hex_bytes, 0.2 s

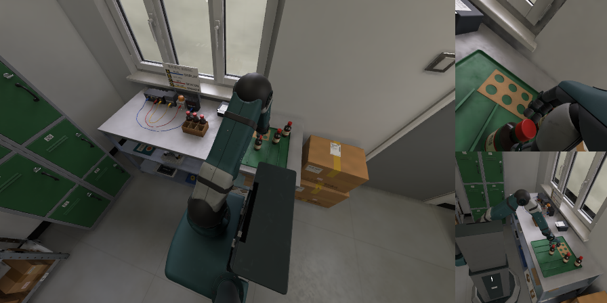R 206 732 640, 0 100 0, 48 0 88, 43, tips 15 18 124, 24 76 126, 7 76 125. Base. Head -72 54. Camera 1606, 0 81 58, 100 0 0

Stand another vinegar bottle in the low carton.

800800800800800800A247FF83F8008007A78008007C1800800800800800800
